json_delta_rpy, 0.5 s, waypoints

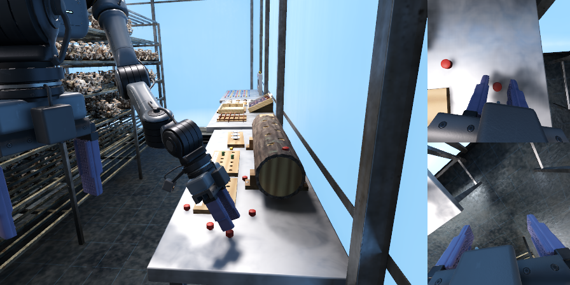R 546 -304 232, 0 0 -100, 0 -100 0, 94. L 607 24 45, 50 8 -87, 15 -99 0, 34. Base. Camera 860 -460 381, -49 83 -28, 86 50 -4

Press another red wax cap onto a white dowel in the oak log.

{"right": {"position": {"x": 0.0, "y": 0.1, "z": 0.0}}, "left": {"position": {"x": 2.0, "y": 0.7, "z": -6.6}, "rotation": {"roll": 0.0, "pitch": 0.0, "yaw": -0.3}}}
